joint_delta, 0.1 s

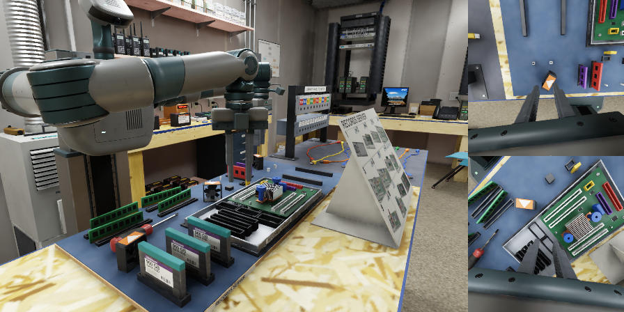R joints 90 11 -81 91 -90 99 125, 594 39 110, 1 1 -100, 71 70 1, 32. L joints 113 79 -102 133 100 -94 -117, 404 405 116, 0 0 -100, 16 -99 0, 32. Torso joints 635. Camera 993 -475 325, -61 75 -24, 78 63 0

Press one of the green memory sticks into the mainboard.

R494583509620519510273500 L482501519500499496500500
